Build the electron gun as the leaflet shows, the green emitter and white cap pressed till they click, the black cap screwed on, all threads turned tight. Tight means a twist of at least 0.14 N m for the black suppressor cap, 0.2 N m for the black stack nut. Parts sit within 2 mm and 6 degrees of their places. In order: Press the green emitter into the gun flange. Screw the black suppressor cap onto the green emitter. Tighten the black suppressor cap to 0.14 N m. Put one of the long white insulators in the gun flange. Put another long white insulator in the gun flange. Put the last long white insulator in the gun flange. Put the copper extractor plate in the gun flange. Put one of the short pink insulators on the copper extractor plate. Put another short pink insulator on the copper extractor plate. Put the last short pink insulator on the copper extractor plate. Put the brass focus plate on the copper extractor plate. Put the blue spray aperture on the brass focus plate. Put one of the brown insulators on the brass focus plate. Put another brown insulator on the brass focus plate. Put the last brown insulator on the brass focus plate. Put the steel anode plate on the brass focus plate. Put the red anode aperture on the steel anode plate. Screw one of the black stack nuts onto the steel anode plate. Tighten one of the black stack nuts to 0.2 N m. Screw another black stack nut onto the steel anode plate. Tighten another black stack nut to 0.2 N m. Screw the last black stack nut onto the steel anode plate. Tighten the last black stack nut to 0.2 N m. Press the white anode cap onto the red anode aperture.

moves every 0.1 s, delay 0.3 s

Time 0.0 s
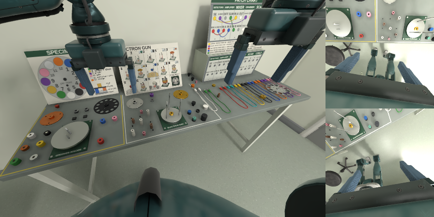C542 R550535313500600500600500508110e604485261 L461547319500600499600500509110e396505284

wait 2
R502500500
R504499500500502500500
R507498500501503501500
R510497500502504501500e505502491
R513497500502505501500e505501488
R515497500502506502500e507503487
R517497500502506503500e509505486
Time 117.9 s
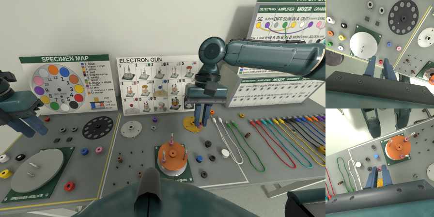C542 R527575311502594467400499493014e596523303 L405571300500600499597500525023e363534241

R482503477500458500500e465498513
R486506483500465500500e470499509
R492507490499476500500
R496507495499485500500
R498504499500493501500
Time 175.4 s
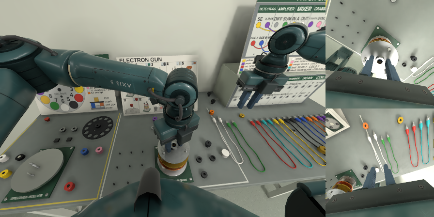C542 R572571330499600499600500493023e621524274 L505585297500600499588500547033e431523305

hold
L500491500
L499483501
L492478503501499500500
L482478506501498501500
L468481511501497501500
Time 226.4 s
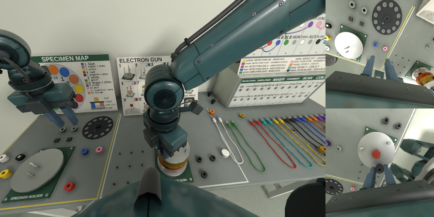C542 R496581293499600499559500419024e558483293 L422571309501600499597500525029e368533260

R501500500500518500500
hold
R500500499500502499500
hold
hold
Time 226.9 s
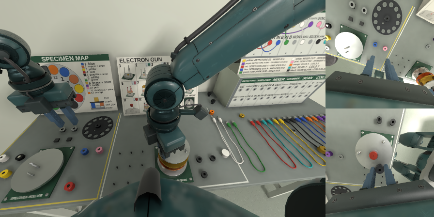C542 R496581293499600499541500409024e557481290 L422571309501600499597500525029e368533260

R500500499499480501510
R500500499499460501507
R500500500500451500500e511516516
R500500501500451500500
R499500500500451500500e509516514
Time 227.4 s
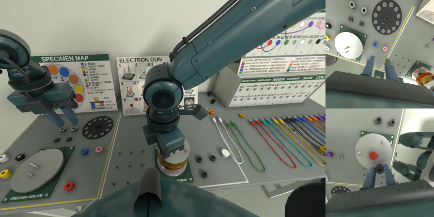C542 R496581293499600499549500413027e557481292 L422571309501600499597500525029e368533260

R500500500500451500500
R500500500500451500500e507516512
R499500500499451500500
R499500500499450500500e506515511
R500500501500454501500
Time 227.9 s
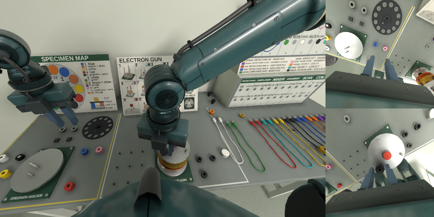C542 R496581292500600500599500484031e562490299 L422571309501600499597500525029e368533260

R500500500500471500500
R500500500500491500469
R500500500500511500500
R500500500500522500500
R499500499500517500500
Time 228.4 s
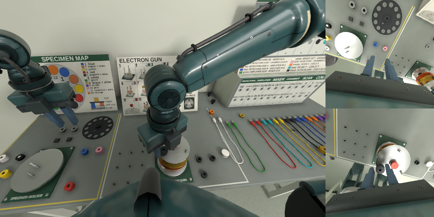C542 R496581292499600499581501559031e565498305 L422571309501600499597500525029e368533260

R499500499500508500500
hold
hold
hold
hold
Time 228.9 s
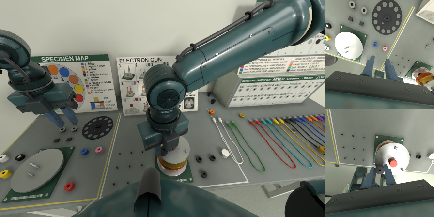C542 R497581293500600500591501542024e565497304 L422571309501600499597500525029e368533260

R499500499500513500500e497493496
R499500499500523500500
R499500499500519500500
hold
hold
hold
